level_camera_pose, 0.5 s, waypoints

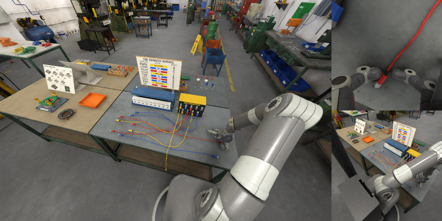R 462 886 430, 0 100 0, -32 0 95, 21, tips 0 -23 158, 30 125 157, 0 21 160, -30 122 159. Base. Camera 889, 0 74 67, 100 0 0
R615722357500600500468500595021t500500500i500500500m500500500r500500500 B500500500

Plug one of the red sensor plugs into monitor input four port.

R615722357500600500468500595010t500505500m500494500r500503498
